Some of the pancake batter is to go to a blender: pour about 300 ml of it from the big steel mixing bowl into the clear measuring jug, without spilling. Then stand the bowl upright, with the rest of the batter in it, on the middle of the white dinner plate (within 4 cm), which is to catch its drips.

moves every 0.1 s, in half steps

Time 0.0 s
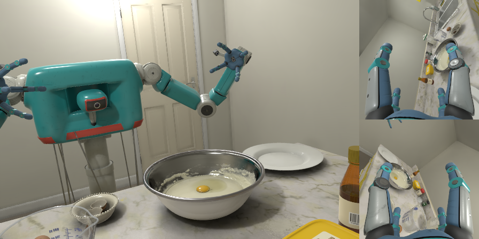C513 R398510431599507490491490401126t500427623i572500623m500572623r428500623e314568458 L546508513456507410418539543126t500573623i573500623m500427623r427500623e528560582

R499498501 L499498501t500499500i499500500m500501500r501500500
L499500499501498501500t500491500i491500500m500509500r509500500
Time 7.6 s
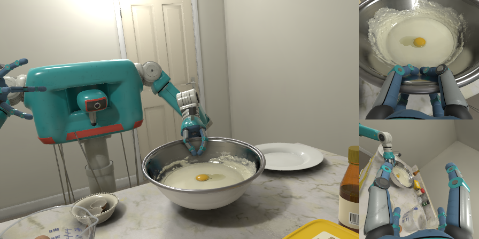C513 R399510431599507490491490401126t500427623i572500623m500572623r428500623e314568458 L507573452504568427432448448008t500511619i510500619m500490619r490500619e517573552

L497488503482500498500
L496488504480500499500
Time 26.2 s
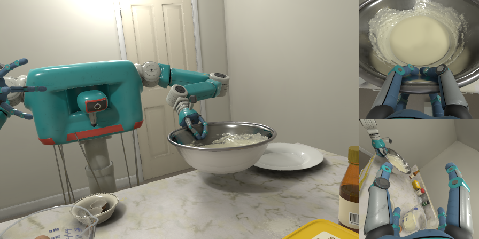C513 R399510431599507490491490401126t500427623i572500623m500572623r428500623e314568457 L513569478533563429458443430007t500510619i509500619m500490619r490500619e543534569

Re500498508 L574488549492472497500e490506565
L581488550490474495500e494466564
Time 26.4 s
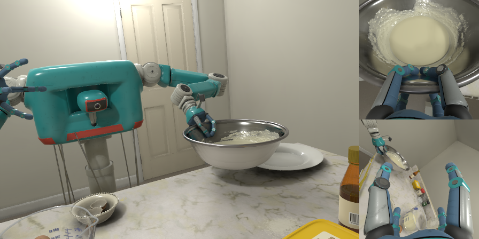C513 R399510431599507490491490401126t500427623i572500623m500572623r428500623e314568457 L522569483540563434465444425008t500511619i509500619m500490619r490500619e542534576

Re500498506 L582486549489478494500e498442562
L575488547489484494500e497436558
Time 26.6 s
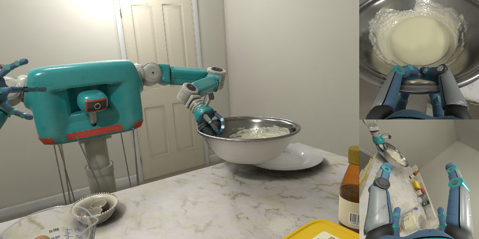C513 R399510431599507490491490401126t500427623i572500623m500572623r428500623e314568457 L529569487544563436470443423008t500511619i509500619m500490619r490500619e542528583

Re500498503 L570486541489490494500e494432549
L554490534490494493500e492432535
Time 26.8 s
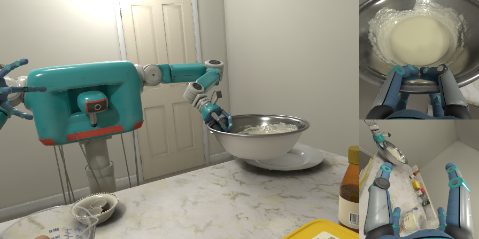C513 R399509431599507490491490401126t500427623i572500623m500572623r428500623e314569457 L538569493547563438474443422008t500511619i509500619m500490619r490500619e541519589

Re500494508 L545486527e492446524
L531492521e494462514
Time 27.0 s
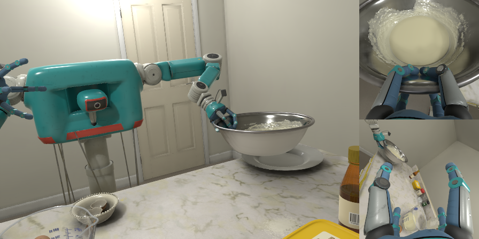C513 R399510431599507490491490401126t500427623i572500623m500572623r428500623e314568458 L542569495548562438474443422008t500511619i509500619m500490619r490500619e540512592

L519492515e494474508
L508488506495500491500e497494506
